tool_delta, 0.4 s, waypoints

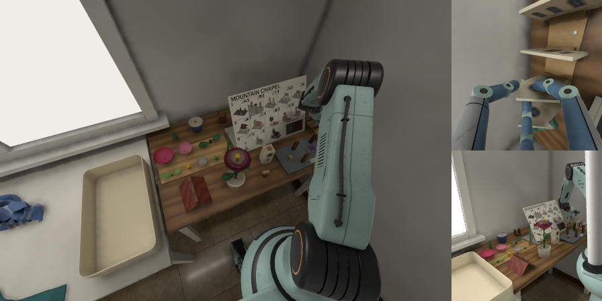R 529 658 644, 70 65 30, -71 66 24, 29, tips 0 -23 146, 20 11 146, -19 11 146. Base. Camera 763, 0 84 54, 100 0 0

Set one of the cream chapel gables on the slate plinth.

R500500500500500500488t500507500i494497500m506497500 B500500500
